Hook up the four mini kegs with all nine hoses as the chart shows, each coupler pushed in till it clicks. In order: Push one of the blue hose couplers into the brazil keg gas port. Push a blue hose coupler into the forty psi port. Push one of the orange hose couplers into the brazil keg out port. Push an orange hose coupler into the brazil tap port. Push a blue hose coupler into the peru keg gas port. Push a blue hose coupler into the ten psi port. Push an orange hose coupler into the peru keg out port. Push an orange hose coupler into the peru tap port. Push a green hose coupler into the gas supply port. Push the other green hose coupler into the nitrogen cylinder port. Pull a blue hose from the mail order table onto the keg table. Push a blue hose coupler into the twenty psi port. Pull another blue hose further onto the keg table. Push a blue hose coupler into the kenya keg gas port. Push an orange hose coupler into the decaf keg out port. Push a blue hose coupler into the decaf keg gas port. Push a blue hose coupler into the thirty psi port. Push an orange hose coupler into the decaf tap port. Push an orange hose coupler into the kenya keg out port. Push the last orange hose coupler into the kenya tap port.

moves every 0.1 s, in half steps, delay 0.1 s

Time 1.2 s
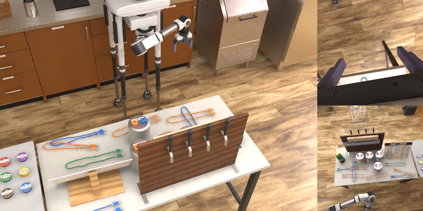C545 R545863753499600500592501538110e471825705

hold
R500496500
R500488500e500488500
R500474500e500474500
R500462500e500462500
R500452500e500456500
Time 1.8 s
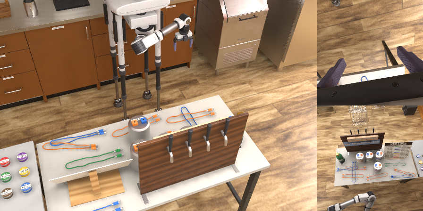C545 R545859753499600500592501538110e471822706

R500446500e501452502
R500452500e500456500
R500456500e500456500
R500458500e500456500
R500456500e500456500
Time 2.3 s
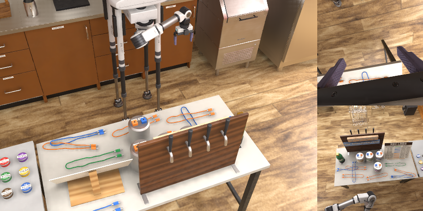C545 R545845753499600500592501538110e471808706

R500456500e500456500
R500456500e500456500
R500458500e500456500
R500458500e500456500
R500456500e500456500
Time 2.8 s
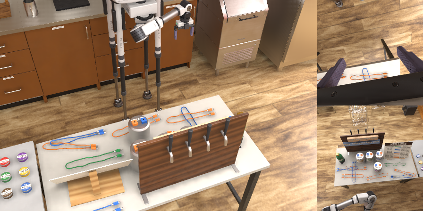C545 R544835753499600500592501538110e471799706

R500458500e500458500
R500458500e500458500
R500460500e500458500
R500468500e499462498
R500480500e499472498
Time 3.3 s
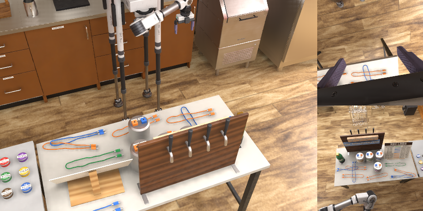C545 R544823753499600500592501538110e471786706

hold
hold
hold
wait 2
B501499500
B507497500
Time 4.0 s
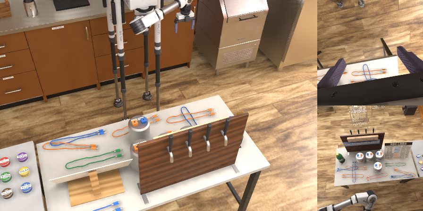C545 R544822753499600500592501538110e471784706

B518492499
B530486498
B540481498
B548477498
B554474497
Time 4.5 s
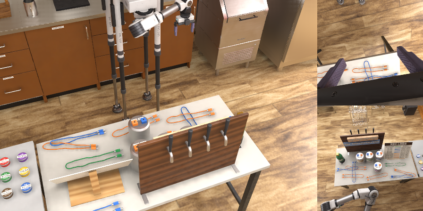C545 R543822738499600500593501538110e469784688

B559472497
B561472497
B561472497
B558473497
B553475497
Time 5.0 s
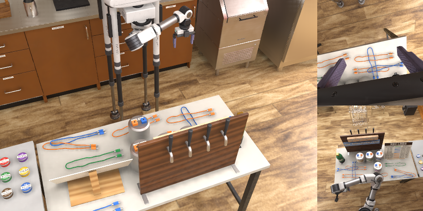C545 R540822703499600500593501537110e466784653

B546478498
B538482498
B528487499
B517492499
hold
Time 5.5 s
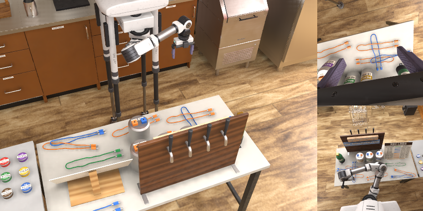C545 R538822680499600500593501536110e464784635

hold
hold
hold
hold
hold
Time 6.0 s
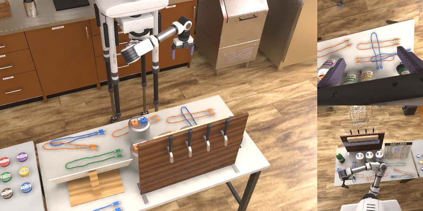C545 R538822679499600500593501536110e464784633

hold
R513534483504520499460
R527570464509542496460
R535596448512558495460
R539606442514566496460
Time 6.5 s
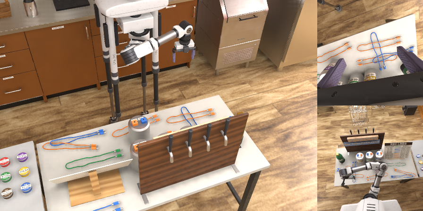C545 R542832674501600504598498518099e461789631

R543606443516570496460
R546600448515570498460
R545590457515570500473
R547580465516570500500
R547568472516570500500
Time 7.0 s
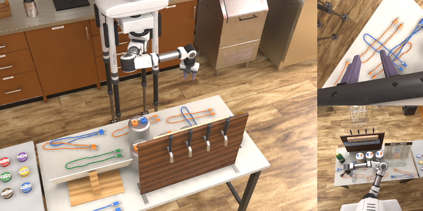C545 R551855662507599514593499463036e461797628

R548562478516570502500
R547556482516570502500
R548552484518570503500
R547548488519570505500
R548544491521568508500
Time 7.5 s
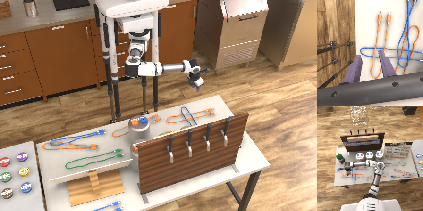C545 R565872656516596523548512413036e468805626

R547542494521568508500
R547538494521568508500
R547536496521566508500
R547534496523566508500
R547536496524566511500
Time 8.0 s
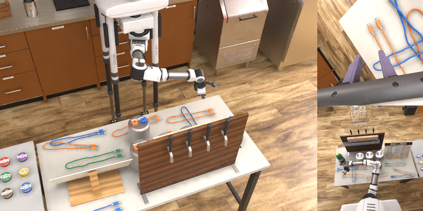C545 R577883655524593528489532406036e476809625

R545534496526566511500e533512501
R543532495526566511500
R543530493526566511500
R543530495526566511500
R541530493526564511500
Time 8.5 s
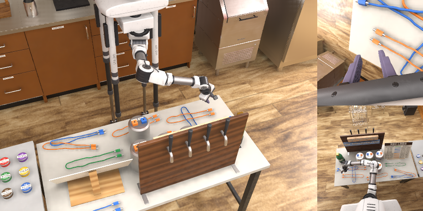C545 R589891654533589532436546439036e485813625

R540528492528564512500
R538526490528564512500
R536526489530564510500
R536526489530564510500
R534522489530564510500
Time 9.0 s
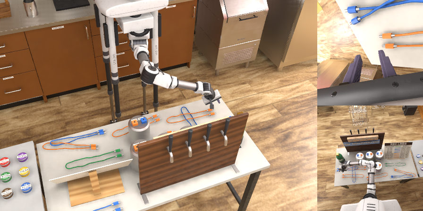C545 R599898651543584533411546497036e491816626

R532520488530562510500
R530520488532562511500
R529520485533562509500
R529518485533562507500
R528518483533562507500
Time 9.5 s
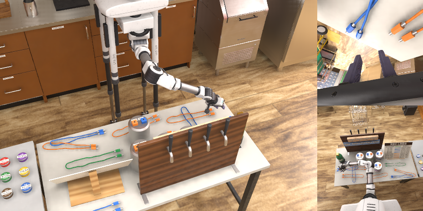C545 R607904648553580530423530557036e497816628

R527518485535560508500
R527516487536556506500
R522514487530546504500
R517510490522534502500
R510504494512518501500
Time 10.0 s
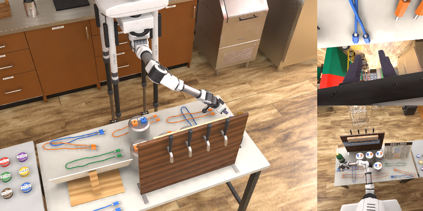C545 R614908644561575525459504591036e502816629

R502502499
hold
R500500500500500500500
R504502501500498500500
R523510506501490498500
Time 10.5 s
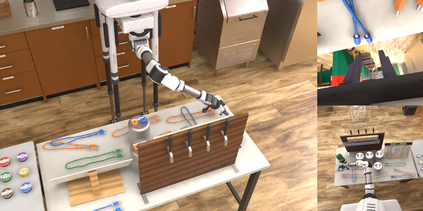C545 R615909644562574524464500593036e502817630

R539520511501482498500
R531516509501486498500
hold
hold
R500500500500500500500
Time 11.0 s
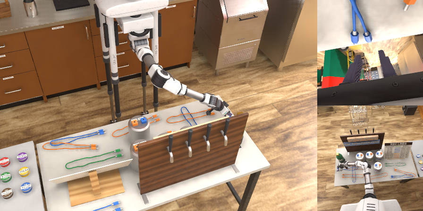C545 R620911646561573530456500590036e505826630

hold
hold
R513514512500500500496
R527528524
R533538532
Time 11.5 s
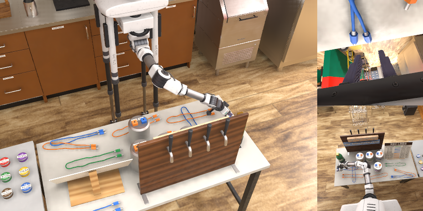C545 R623914648561573530455500589036e508828632

R529538529
R518538517
R507538506
R500534500
R501526498
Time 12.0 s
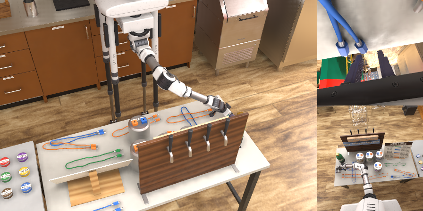C545 R627923652561573530455500590032e514834635

R505514491499500502500
R509504482
R509500475
R506500479
R498500493
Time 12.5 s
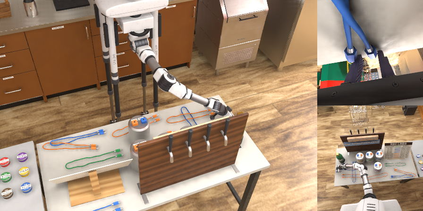C545 R629925648560574530455500589032e515839637

R490500507
R485500508
R484498504
R482500497
R481500493
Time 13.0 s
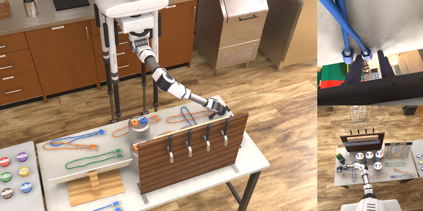C545 R625925648560574530456500590032e512837635

R487500494
hold
hold
hold
R500500500500500500468
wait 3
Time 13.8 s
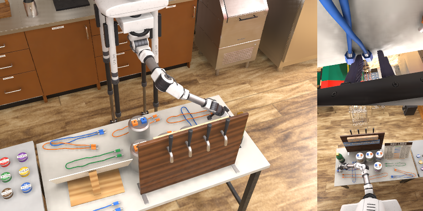C545 R624925648560574530455500590032e511836634

hold
hold
hold
hold
R496464499e490476491
R490424497499500498500e474444482
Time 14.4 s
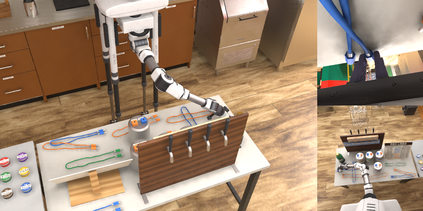C545 R623923648560574530456500590017e510835633

R475392493496498493500
R457384490495496488500
R446382487494496486500
R440380485494496484500
R437380487492496483500
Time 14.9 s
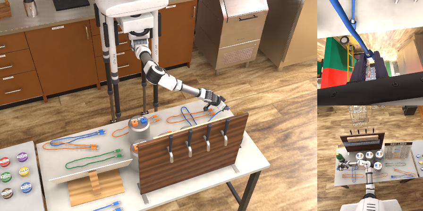C545 R612894645567569527454510588017e493812627

R437380487492494483500
R439380487492494483500e399454499
R438380485492496483500e395464504
R438380485492496483500
R438378485490496483500
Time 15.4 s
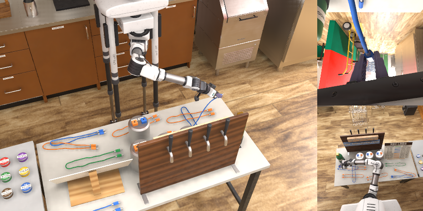C545 R596863641576561524454523586017e466798628

R439378487490496483500
R440378485490498483500
R440378485490498483500
R440376485490498483500e411500527
R442374486490500483500e417504529
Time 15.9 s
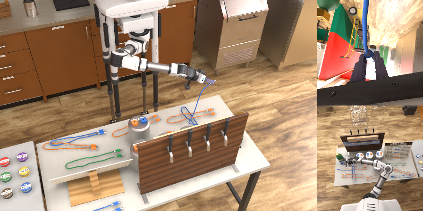C545 R580832638584551520457538582017e442792635

R442372484491502481500
R444372484491502481500
R446372485489504480500
R450372486489506478500
R451370489489508478500
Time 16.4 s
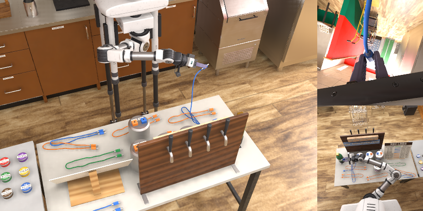C545 R566799635592538513467552579017e424791644

R452368487489510478500e458500530
R454370487489510478500e465498528
R458378488490510476500
R461386491491508479500
R469410493494506484500
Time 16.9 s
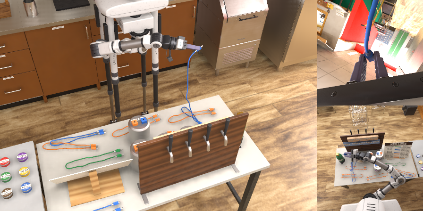C545 R554767632598521502485563576017e416789652

R478436496495504488500
R488466497
R496488499499502498500
hold
hold
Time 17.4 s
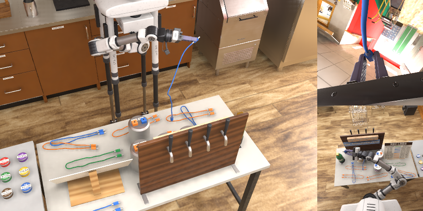C545 R551758631599515499491566575017e414788653

hold
hold
hold
R500498521500496500500
R500494544499492502500
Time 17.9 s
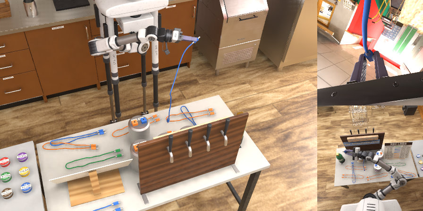C545 R551758632599515500490566575017e414788653

R500492560501488502500
R500494560501488502500
R501496540499492502500
hold
hold
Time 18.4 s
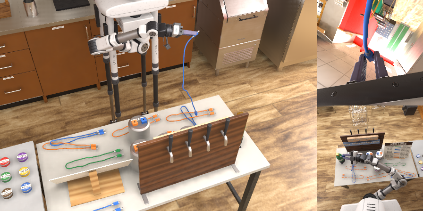C545 R552757644598517507483566574017e414787654

R499506504502498501500
R493532533507486498500
R487566563513474497500e493586465
R482594574511468499500
R477608562504468501500
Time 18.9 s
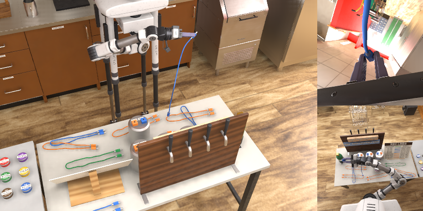C545 R550766652597515520475561575017e413795651

R473614513485478508500
R474614458467490516500
R475608418454500525500
R475600404447504527500e489498509
R473592397440506529500e491484510
